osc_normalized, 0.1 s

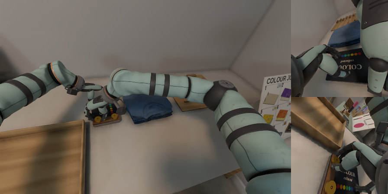R 575 -35 37, 0 0 -100, 35 94 0, 26, tips 13 20 104, 18 59 105, 4 58 105. L 659 -62 29, -31 -20 -93, -46 89 -4, 50, tips 16 -9 104, 18 -73 105, 5 -71 103. Base. Head -24 26. Camera 241 -38 454, 64 -37 -67, -39 -91 13

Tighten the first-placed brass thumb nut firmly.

[-0.003, 0.005, -0.007, 0.000, 0.000, 0.000, 0.48, 0.000, 0.027, 0.003, 0.000, -0.024, 0.000, 0.000, -0.028, 0.004, 0.000, 0.000, 0.000, 0.000, 0.000, 0.000, -0.35, 0.000, 0.000, 0.000, 0.000, 0.000, 0.000, 0.000, 0.000, 0.000, 0.000, 0.000, 0.000, 0.000, 0.000]
